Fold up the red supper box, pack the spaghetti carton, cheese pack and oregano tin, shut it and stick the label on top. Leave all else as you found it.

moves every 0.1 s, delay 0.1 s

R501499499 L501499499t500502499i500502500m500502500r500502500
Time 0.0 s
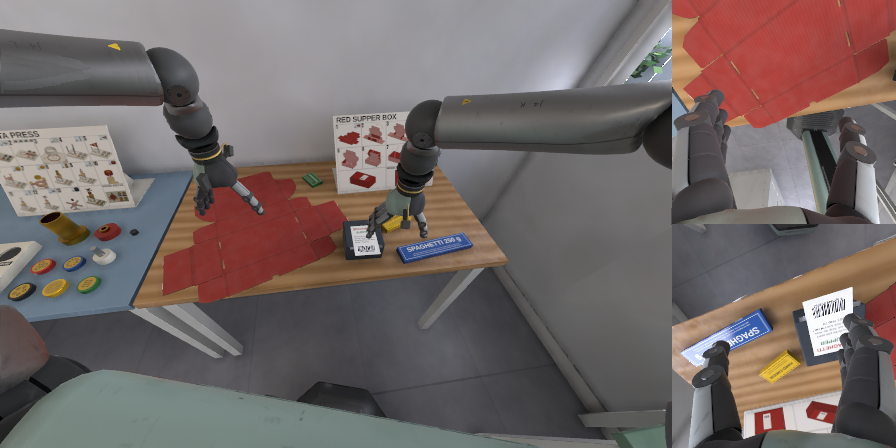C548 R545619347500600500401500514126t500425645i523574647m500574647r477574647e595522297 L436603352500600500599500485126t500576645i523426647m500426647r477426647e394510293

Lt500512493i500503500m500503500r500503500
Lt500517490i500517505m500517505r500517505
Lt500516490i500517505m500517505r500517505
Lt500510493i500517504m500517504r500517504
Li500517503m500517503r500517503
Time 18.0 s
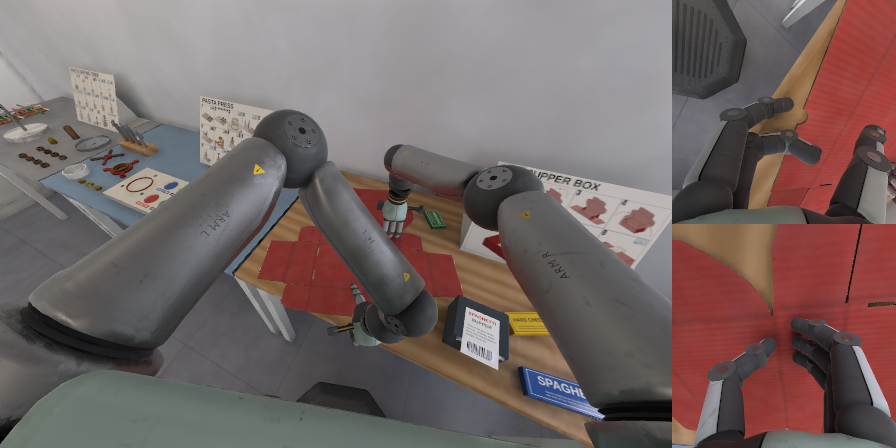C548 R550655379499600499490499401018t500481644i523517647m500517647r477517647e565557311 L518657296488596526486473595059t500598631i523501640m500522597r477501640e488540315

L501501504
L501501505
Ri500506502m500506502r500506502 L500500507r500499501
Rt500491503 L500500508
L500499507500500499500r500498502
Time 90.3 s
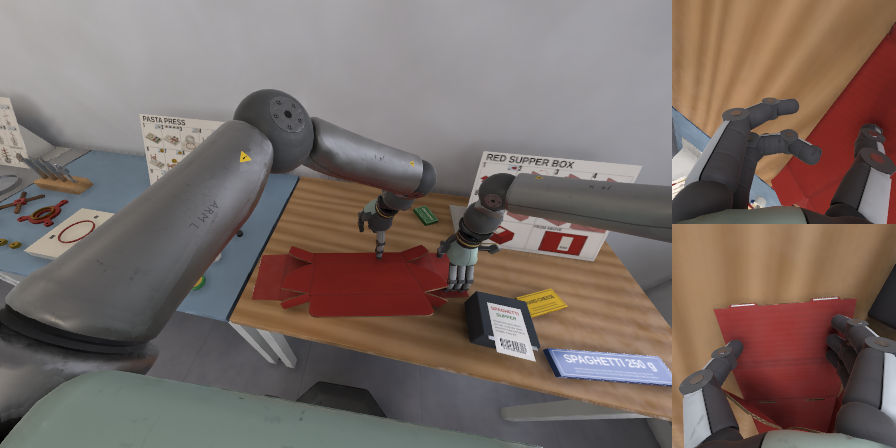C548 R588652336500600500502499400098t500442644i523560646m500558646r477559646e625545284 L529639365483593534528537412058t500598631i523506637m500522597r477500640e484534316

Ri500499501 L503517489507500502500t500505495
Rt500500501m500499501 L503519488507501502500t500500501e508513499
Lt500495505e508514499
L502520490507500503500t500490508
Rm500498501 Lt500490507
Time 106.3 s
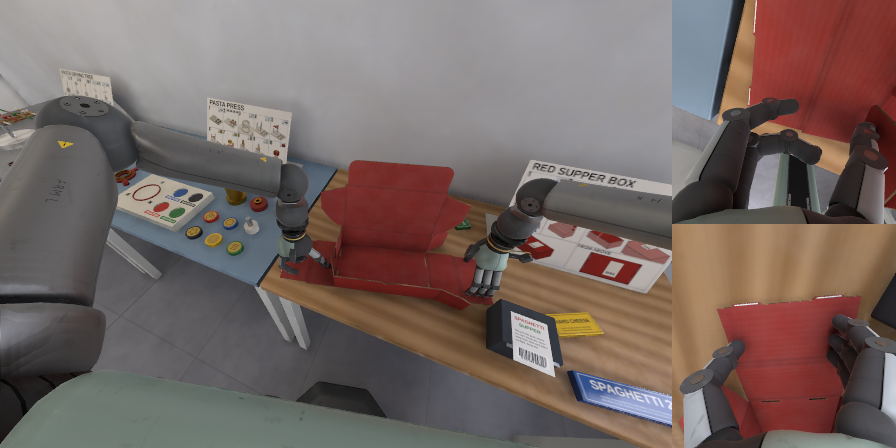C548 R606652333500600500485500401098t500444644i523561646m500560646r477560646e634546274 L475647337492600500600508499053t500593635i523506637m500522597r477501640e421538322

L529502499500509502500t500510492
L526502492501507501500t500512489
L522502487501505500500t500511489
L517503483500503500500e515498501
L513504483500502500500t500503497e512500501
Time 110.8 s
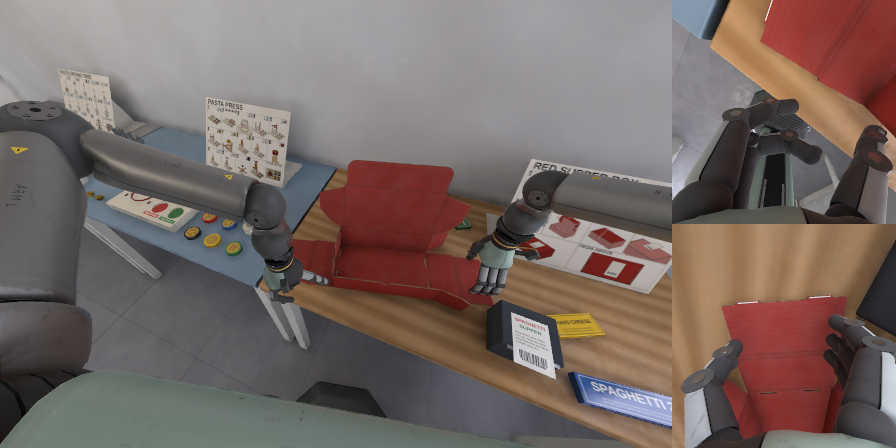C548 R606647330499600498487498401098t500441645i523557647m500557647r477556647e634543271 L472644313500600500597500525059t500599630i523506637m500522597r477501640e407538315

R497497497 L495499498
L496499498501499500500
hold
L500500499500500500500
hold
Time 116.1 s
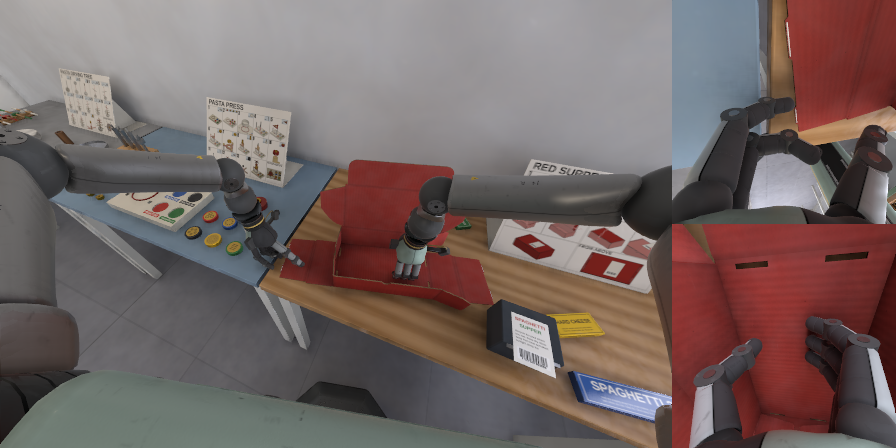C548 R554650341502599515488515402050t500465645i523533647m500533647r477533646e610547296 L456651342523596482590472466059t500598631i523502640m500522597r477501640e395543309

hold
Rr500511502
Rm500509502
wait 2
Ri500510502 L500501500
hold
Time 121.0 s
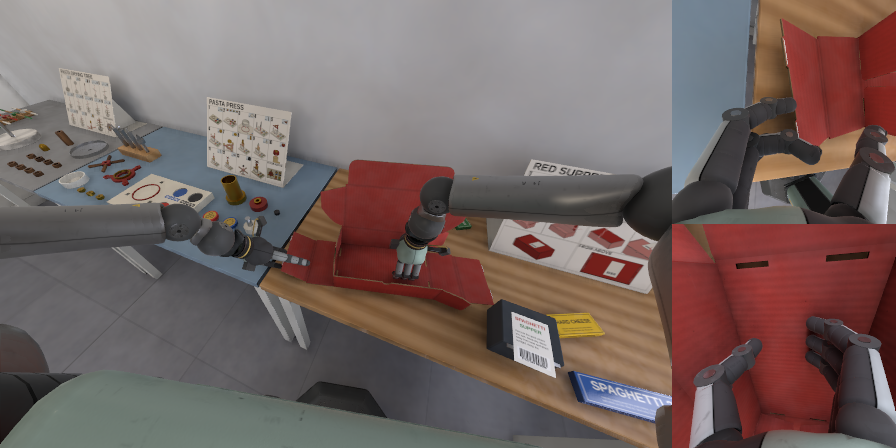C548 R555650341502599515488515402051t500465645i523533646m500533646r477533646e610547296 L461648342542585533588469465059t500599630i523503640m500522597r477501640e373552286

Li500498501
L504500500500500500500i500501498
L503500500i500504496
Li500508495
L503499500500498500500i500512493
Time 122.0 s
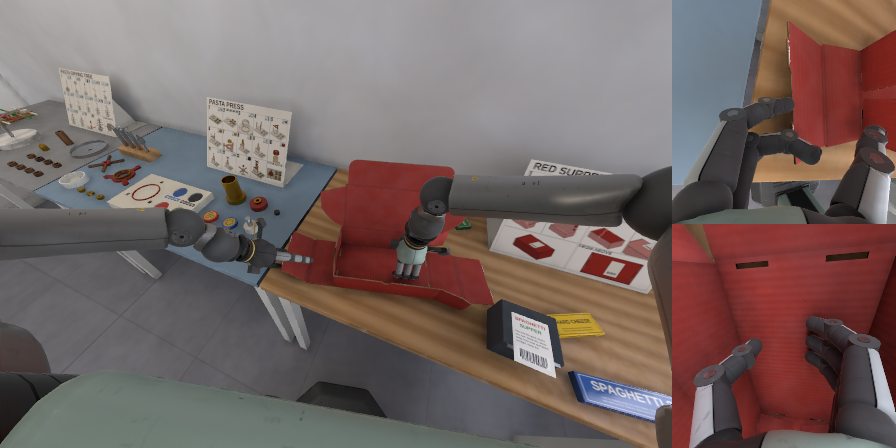C548 R554650341502599515488515402051t500465645i523533647m500533646r477533646e610547296 L463647342537583541593470478059t500599630i523502639m500522597r477501640e374553287

L510499497499483500500i500507498
L510498498497483499500i500505500
L509498501493485498500i500502501
L507497504490487497500i500501501
L506495506488490495500i500500499
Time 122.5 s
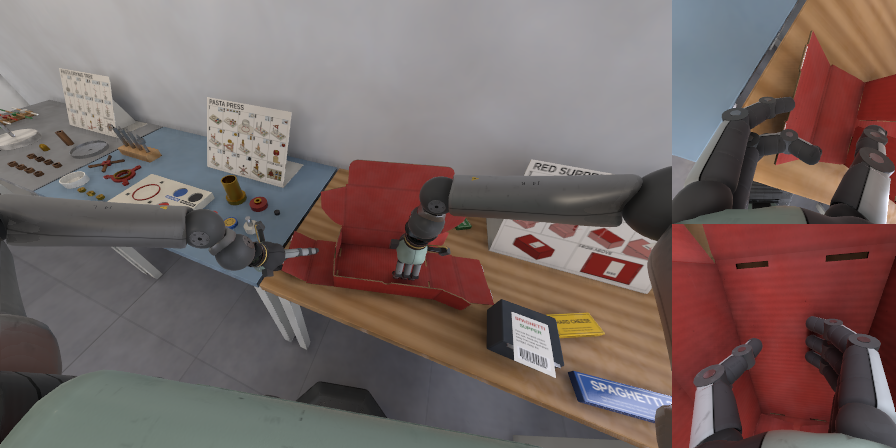C548 R555650341502599515488515402051t500465645i523533647m500533646r477533646e610547296 L465647341524585547594468511059t500599630i523502641m500522597r477500641e381552296

L505493508487494494500r500503498
L505490507486500492500i500499499r500508496
L507488505487504490500i500498500r500511494
L506488502490506490500i500499500r500509495
Rm500507502 L507487501493507490500r500509495
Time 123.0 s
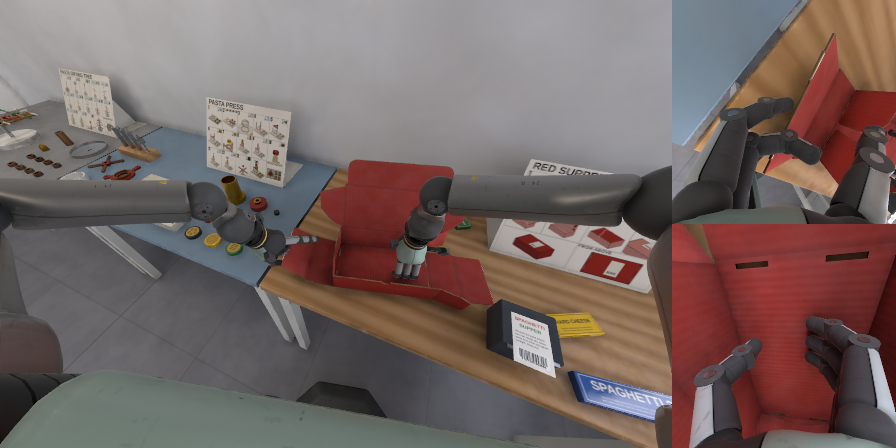C548 R554650341502599515487515402051t500465645i523533647m500533647r477533646e610547296 L467643343532591528588461525059t500599630i523501640m500522597r477501640e381549296

L510484501498507490500i500501500m500499502
L513481500501507490500m500499504e493498491
L518479498503506489500m500498506e493499491
L522477497505505488500m500497508r500509493e494501491
L524478496505504488500m500499501r500503497
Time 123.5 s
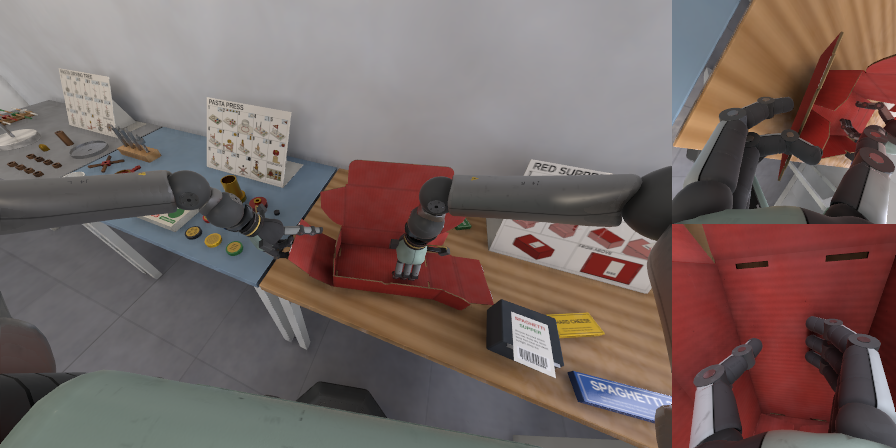C548 R554650341502599515488515402051t500465645i523533647m500533647r477533646e610547296 L474633343552583520582445515059t500599630i523501640m500522598r477505638e377548291

L526479496503502488500m500500498r500496501
Ri500509502 L528483496502501489500m500501496r500490505
L529486496502501490500r500486507
L530489495502501491500r500487506
L528492496502501492500r500492504
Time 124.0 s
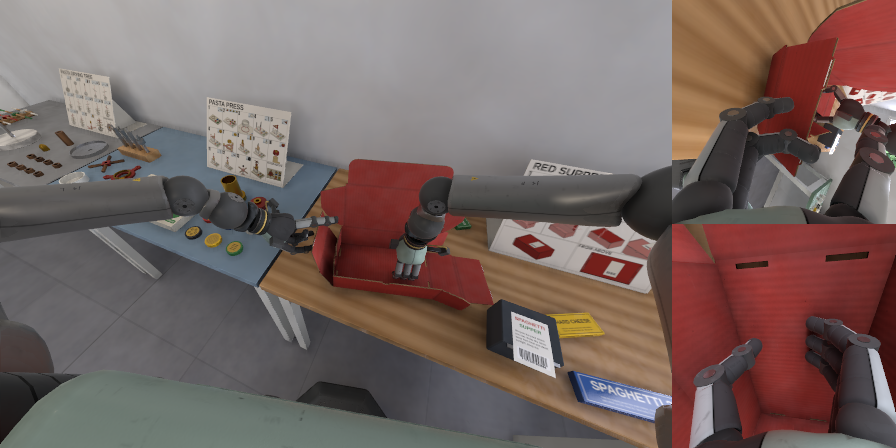C548 R554650341502599515488515402051t500465645i523533647m500533647r477533646e610547296 L488623341569569522569428508060t500599630i523501640m500521598r477498641e376550290

L527495496501501494500r500501502
L525497497501501496500r500509499e511501514
L524500497501501499500e514500517
L523502497501502501500e515500518
L522505497501502502500r500505499e518499518
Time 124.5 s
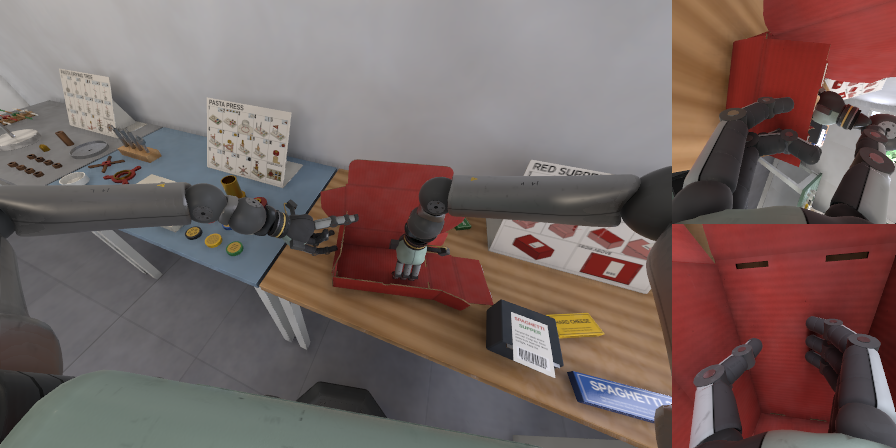C548 R554651341502599515488515402051t500465645i523533647m500533647r477533647e610547296 L502620339575562522563422504060t500599630i523501640m500521598r477497644e381552297

L521507498501502504500r500503499
L520509498501503506500
L519511498501504507500
L515512498501504507500
L512511498501505507500
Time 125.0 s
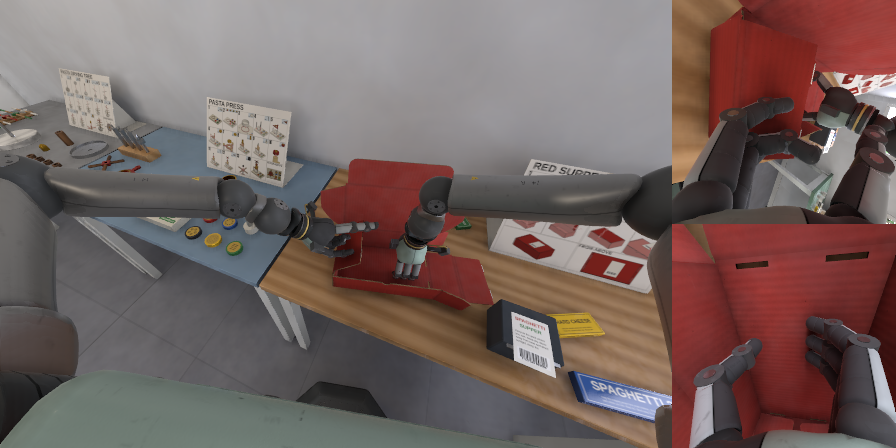C548 R554650341502599515488515402051t500465645i523533647m500533647r477533647e610547296 L513624338571568519569428499060t500599630i523501640m500521598r477502642e392550307

L508508499501504506500
L506506500501502504500
L503503500500501502500
hold
hold
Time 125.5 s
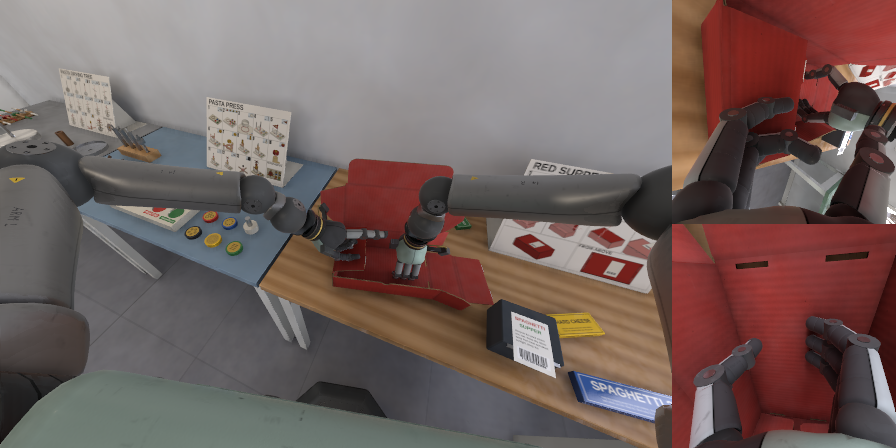C548 R554650341502599515487515402051t500465645i523533647m500533647r477533647e610547296 L516628338566573515575434494060t500599630i523501640m500521598r477503641e400549312

L501501500
hold
L499500500t500487509i500475507m500484528r500469507
L493500502501502500500t500464515i500456507m500438548r500435502
L485500504501504499500t500461514i500459506m500436543r500431498
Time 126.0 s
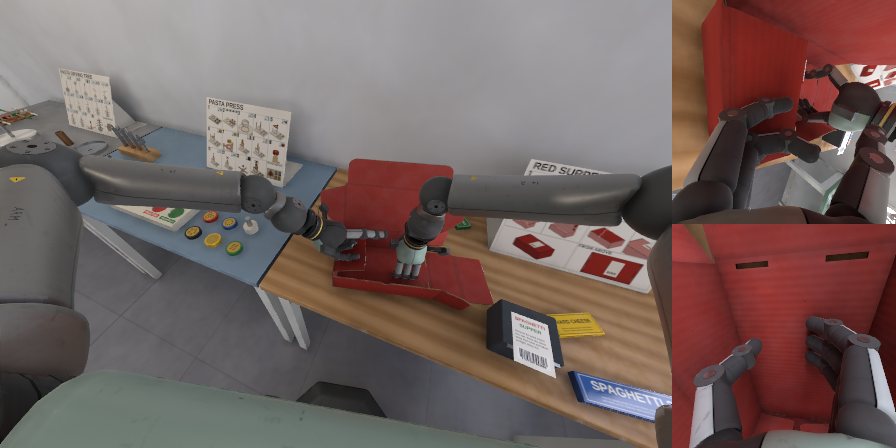C548 R554650341502599515487515402051t500465645i523533647m500533647r477533647e610547296 L516628338566574515575434494059t500597632i523496642m500520605r477498643e399549312

L471501508500506499500t500471507i500465501m500449520r500442492
L456505511500508499500i500478499m500468503r500446487
Rr500511502 L449508512501510498500i500485499m500481500r500450488e469500475
L449510512501510497500i500490499m500486499r500455489
R501515497 L457502511501508495500i500497499m500494499r500484495
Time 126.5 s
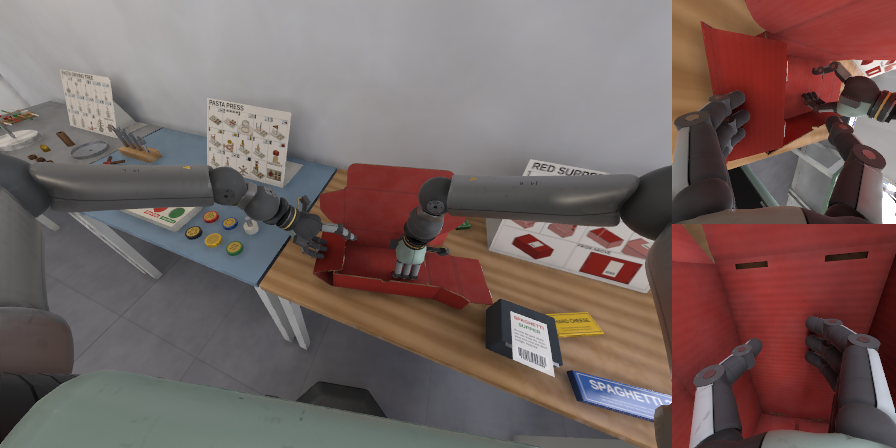C548 R554651341502599516487516402050t500465645i523533647m500533647r477533647e610547297 L499628342569572507572433485093t500559645i523446647m500449647r477431641e387549304

Ri500509501 L459498508500505495500m500498499r500514506
L461496505500502495500i500501500r500522508
L462497504500501495500r500522508
L464498504499501494500r500513504
L469500504499501494500
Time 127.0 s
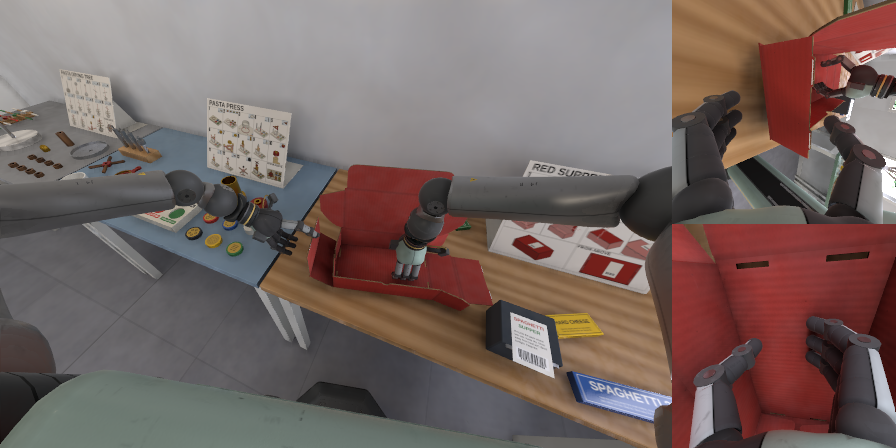C548 R554651341502599515488515402051t500465645i523533647m500534647r477533647e610547296 L477628345576565502564426478097t500558645i523443647m500443646r477437645e376551290

Rm500506502r500510502 L480504503499501495500
L491509501499501495500
L501513499499501495500m500501500r500501500
L507514498499501495500
Ri500508502 L511513497500501496500
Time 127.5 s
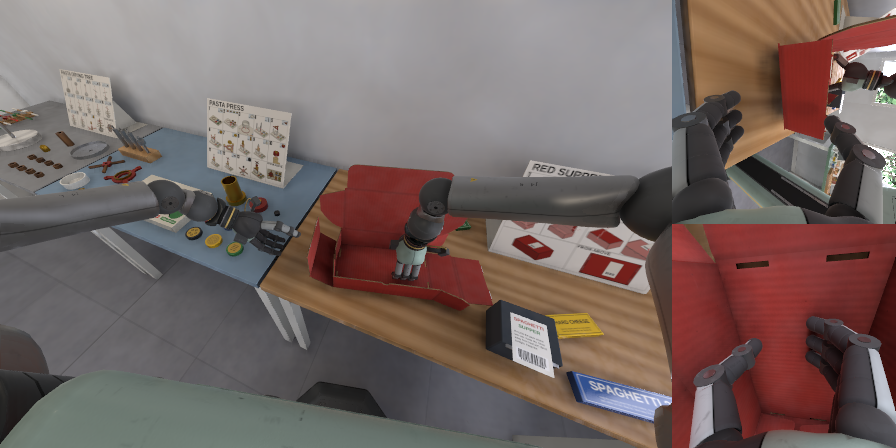C548 R554651341502599515488515402051t500465645i523534647m500534647r477533647e610547296 L467631346582557499555419478097t500558645i523444647m500443646r477443646e373554286

L513510497500501497500
L518507497500500497500
L523503496501500498500
L525502495
Ri500508501m500505501 L525502496501500499500
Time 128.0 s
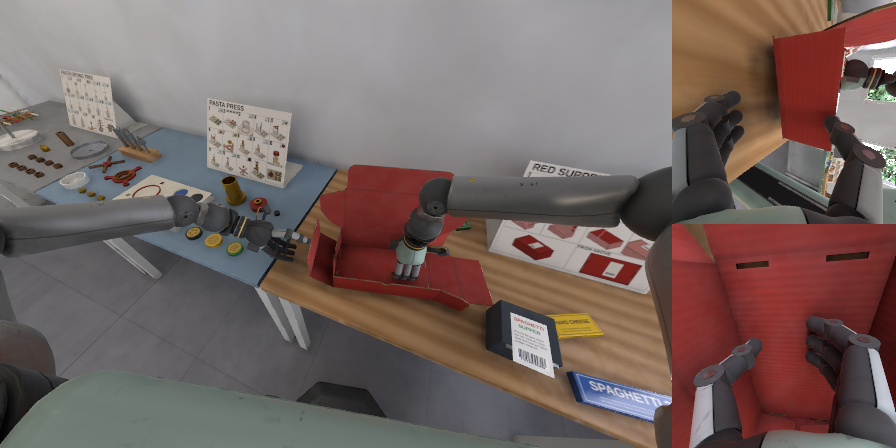C548 R554651341502599515488515402051t500465645i523533647m500533647r477533647e610547296 L476635344586551498550416477097t500558645i523444647m500444646r477443646e376558289

L525501497e508502510
L524501496501500499500e509501512
Rr500510502 L525501496
L525502496501500499500
Ri500508502 L524501496
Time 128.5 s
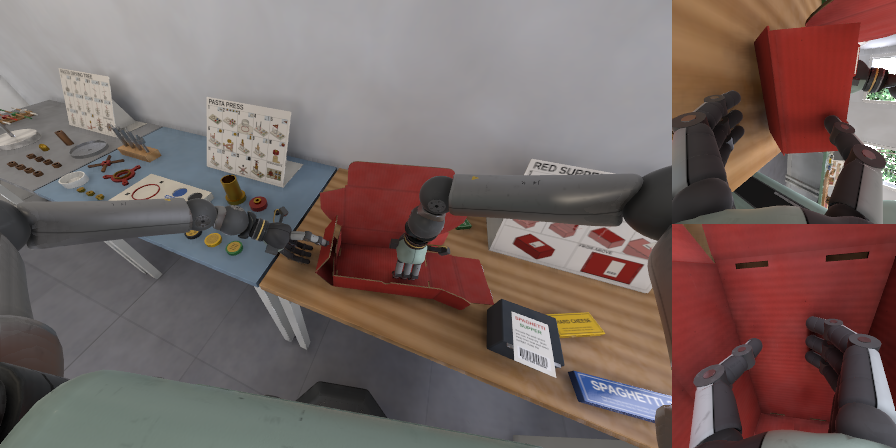C548 R554650341502599515488515402051t500465645i523533646m500533646r477533646e610547296 L489635342587550498548416476097t500558645i523444647m500444646r477443646e380558295

L521501496501500499500t500501499
L519501497
L517501497502500500500
L516500497
Rm500505502 L516500497502500500500
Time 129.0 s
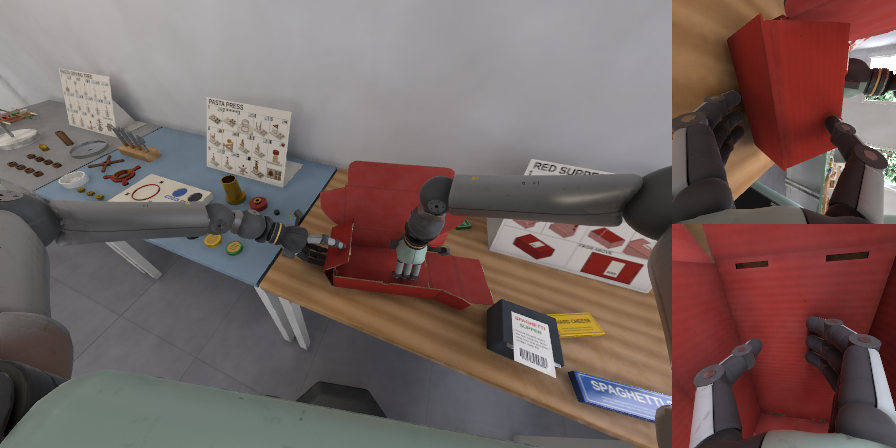C548 R554650341502599515488515402051t500465645i523533646m500533646r477533646e610547296 L500636341587549499547416474097t500558645i523444647m500444646r477443646e384561300

L514501497
L511501498
L507500499
Lt500499500
hold
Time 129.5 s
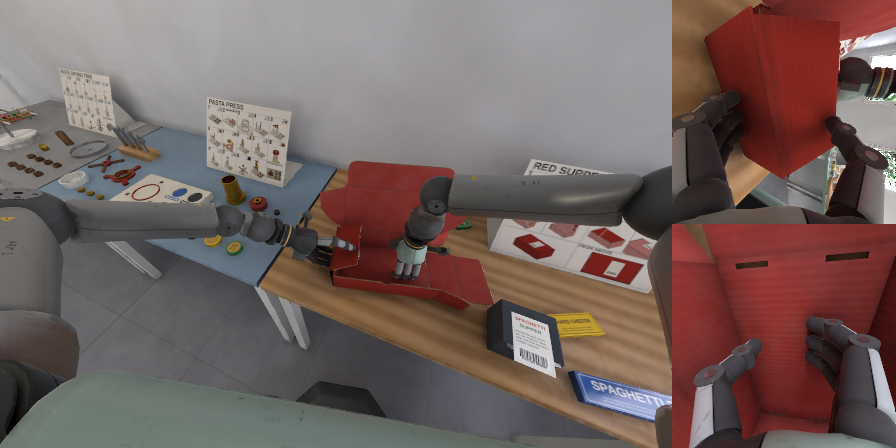C548 R554650341502599515488515402051t500465645i523533646m500533646r477533646e610547296 L506636340587549500547416473098t500559644i523443647m500443646r477443646e387562302

hold
L502501500501500502500t500497501r500503500
L503503500501499504500t500495500i500499500r500506500
L505504500502498508500m500501500
L506505499503497512500t500496500r500500501
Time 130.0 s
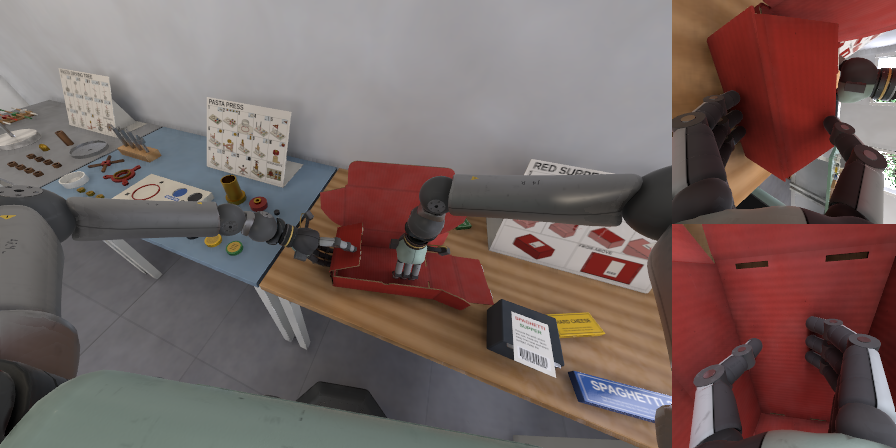C548 R554650341502599515488515402051t500465645i523533646m500533646r477533646e610547296 L506637340585553502551419472095t500556645i523443647m500444646r477446646e388561303

L507505499503496513500t500497501i500503500m500504501r500503501
L506506500503496514500t500497501r500504500
L505506501503496514500t500497501e518485515
L505506501503496513500t500496500i500503500m500503500r500503500e521486516
L504506501503497513500r500503500e519488514
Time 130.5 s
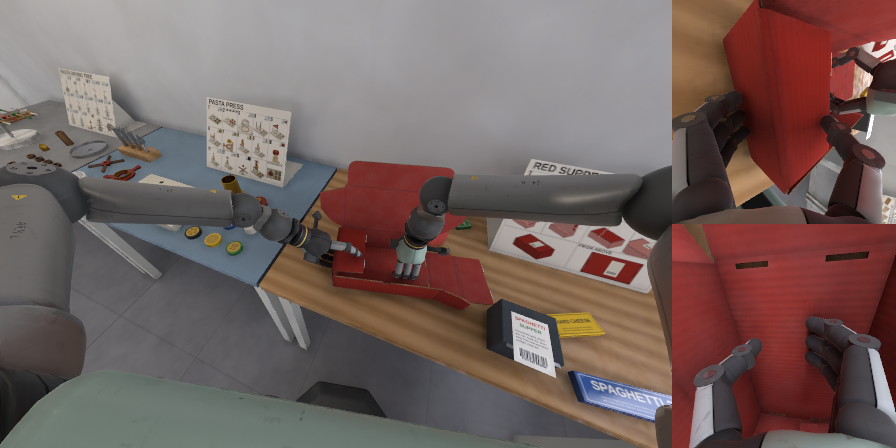C548 R554650341502599515487515402051t500465645i523533646m500533646r477533646e610546296 L509640340569572511571436472088t500553645i523445647m500447647r477450646e394555309

L502506501502497512500t500496500m500503500
L502506502502497511500t500496500i500503500m500503500r500503500
L502507502501497511500t500495500r500503500
Rm500506502r500511502 L502506501501497509500t500495500i500503500m500503500r500503500
L501503501t500495500i500503500r500503500
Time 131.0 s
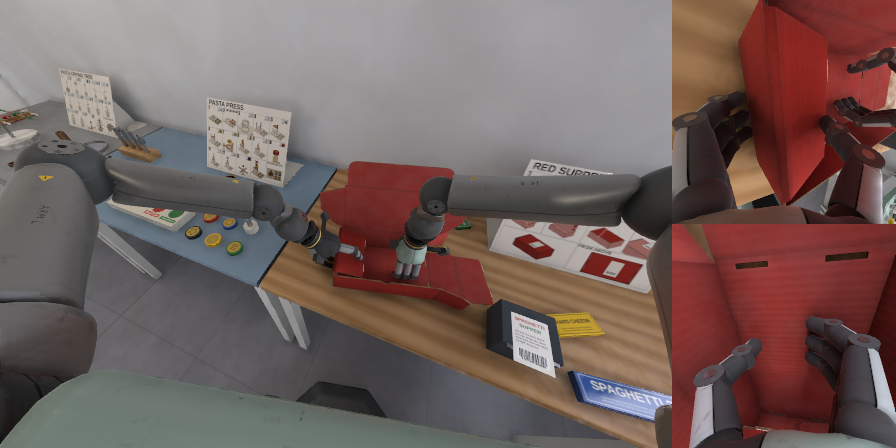C548 R554650341502599515487515402051t500465645i523533646m500533646r477533646e610547296 L509643340552584517584452474082t500550645i523449647m500451647r477454647e404550315

Lt500495500m500503500
L500500500500500500500i500503500r500503500
Lt500496500m500503500
Lt500496500i500503500m500503500r500503500
Lt500495500i500503500m500503500r500503500
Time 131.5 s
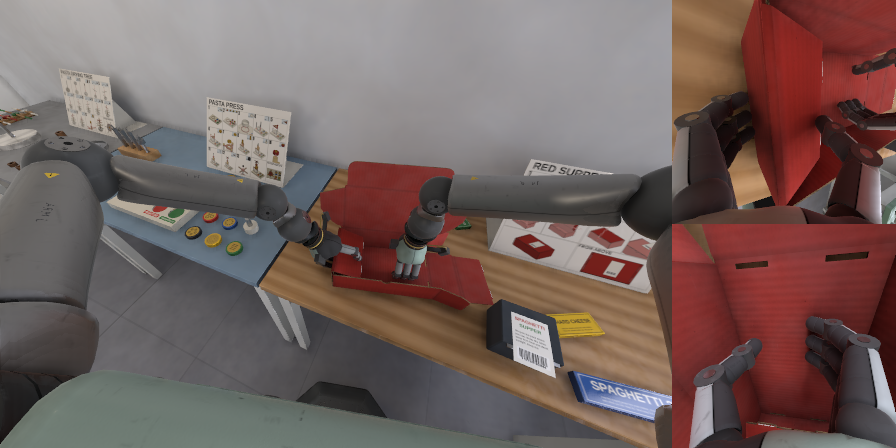C548 R554650341502599515487515402051t500465645i523533646m500533646r477533646e610547296 L509644340551584518585454475074t500546645i523452647m500455647r477457647e406550316

L500501500500499502500t500495500i500504500m500503500r500504500
L500503501500498505500t500494500m500503500r500505500
L500503502501498506500i500503500m500503500
L499503502501498506500t500494500i500503500m500503500r500504500
L499503502501498505500t500494500i500503500m500503500r500504500
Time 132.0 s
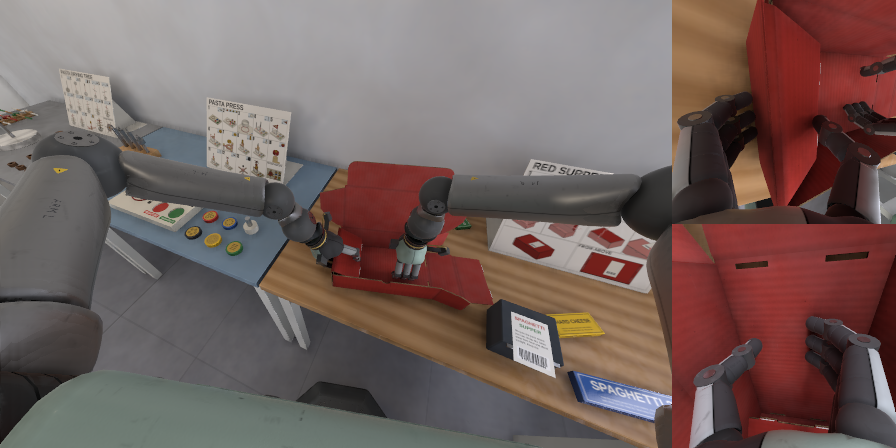C548 R554650341502599515487515402051t500465645i523533646m500533646r477533646e610547296 L509645341545587519589460476066t500543645i523457647m500459647r477461647e410549318

L498504502501498505500t500494500i500503500m500503500r500504500
L498504502501498505500t500494500i500503500m500503500r500504500
L498504502500498505500t500494500i500503500m500503500
Ri500509502 L498503501500499505500t500494500i500503500m500503500r500503500
L498503501501499505500t500494500i500503500m500503500r500503500
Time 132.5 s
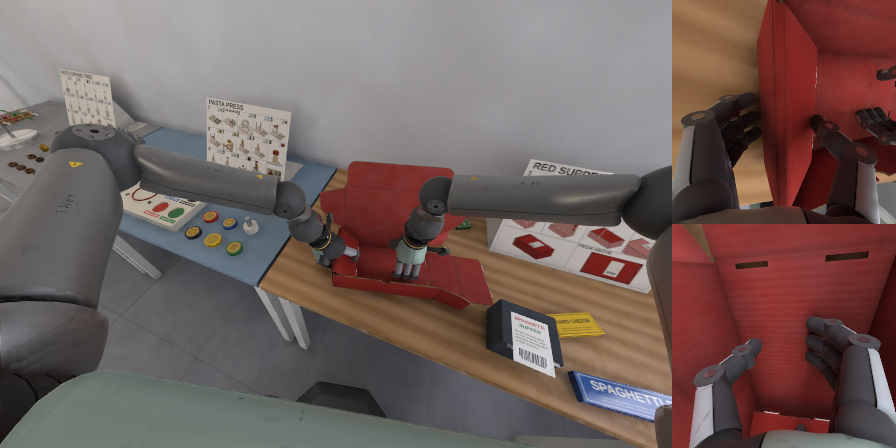C548 R554650341502599515487515402051t500465645i523533646m500533646r477533646e610547296 L508647341536591521592468479058t500539645i523461647m500463647r477466647e415547320

L498503501501498505500t500494499i500503499m500503499r500503499
L498503501501498505500t500494499i500503500m500503500r500503500
L498503501500499504500t500494499i500503500m500503500r500503500
L498502501500499503500t500494499m500503500
L498502501500499503500t500493500i500503500m500503500r500503500
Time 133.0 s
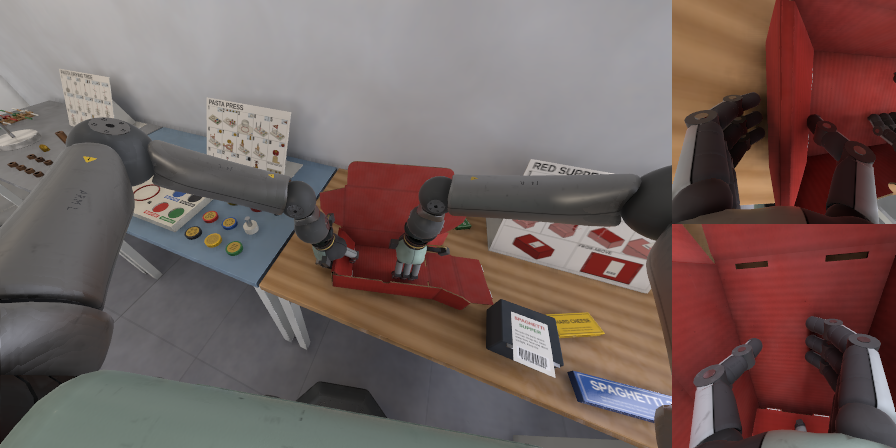C548 R554650341502599515487515402051t500465645i523533646m500533646r477533646e609547296 L506648342528593523595476481051t500535645i523465646m500467647r477470646e420545322

L497502501500499503500t500492499i500503500m500503500r500503500
Rr500512502 L497501501t500492499i500504500m500504500r500504500
L498501501501500501500t500491498i500505499m500505499r500504499
L497501501t500490498i500505499m500505499r500505499
L497500501500500501500t500489498i500505499m500505499r500505499
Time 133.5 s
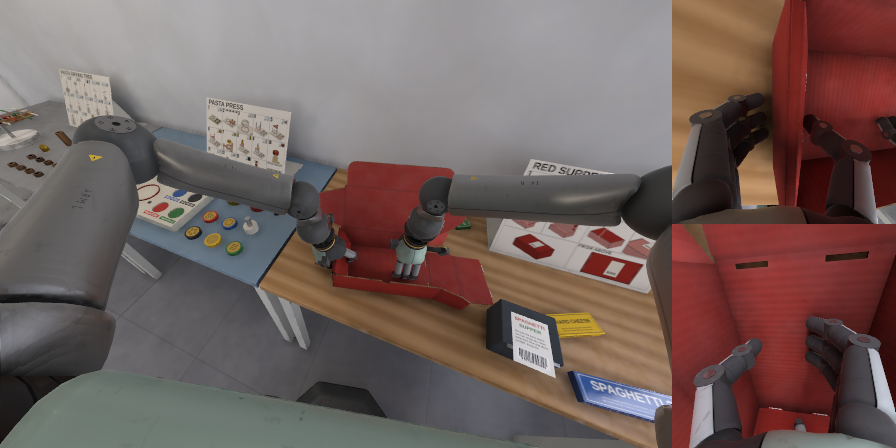C548 R554650341502599515487515402051t500465645i523533647m500533647r477533647e609547296 L505649342525594524596480481039t500530644i523471646m500473646r477475646e423545323

Rm500506502 L498500501500499502500t500490498i500504500m500504500r500505500
L499501501500498504500t500490498i500505500m500505500r500505500
L499502501501498506500t500489497i500505499m500505499r500505499
L499503501501498509500t500488497i500505499m500505499r500505499
L498505501501497511500t500487496i500505499m500505499r500504499
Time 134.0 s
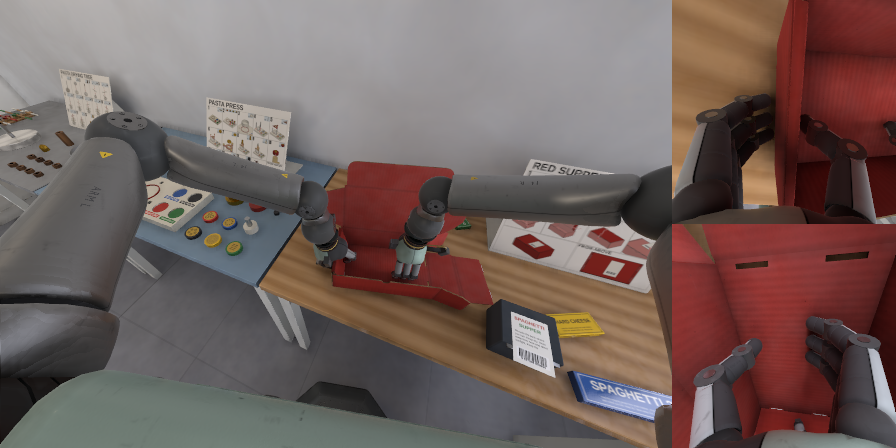C548 R554650341502599515487515402051t500465645i523533647m500533647r477533647e609547296 L505649342517595525598487483026t500524643i523477645m500480645r477483645e427544324

L498508501502496511500t500487497r500504500
L497512501502496512500t500487497i500503500m500503500r500504499
L496516502501496513500t500487497r500505499
L495518502500497512500t500487496i500502500m500504499r500506498
L494518502500497510500t500486496i500503499r500507498
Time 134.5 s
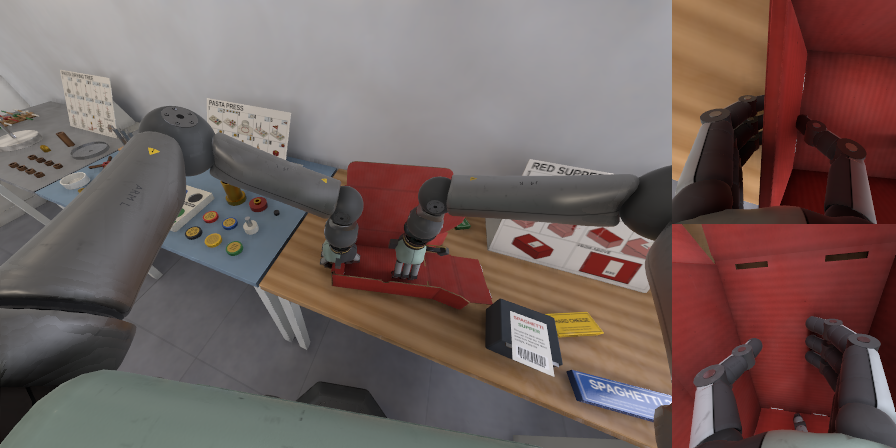C548 R553650341502599516487516402051t500465645i523533647m500533647r477533647e609547297 L506651343498596529599506489022t500521642i523481645m500481646r477482646e444543326

L493517501t500486496i500504499m500506498
L492517501500499504500t500486497i500505499r500509498
R501516497 Lt500486497m500508498
Li500506498r500511497
Lt500485496i500507498m500509498
